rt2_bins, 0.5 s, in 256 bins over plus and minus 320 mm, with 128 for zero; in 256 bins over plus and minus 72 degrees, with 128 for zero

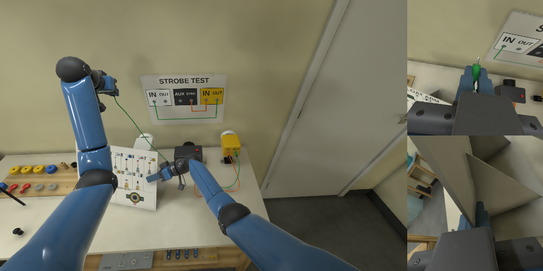R 593 221 148, -4 90 -43, 84 -20 -50, 7. L 761 322 507, 74 0 -67, 0 -100 0, 12. Base. Camera 114 -4 841, 74 -4 -67, -5 -100 0

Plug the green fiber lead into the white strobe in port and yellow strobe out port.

0 126 121 128 128 128 129 254 128 128 128 128 128 128 255 128 128 128
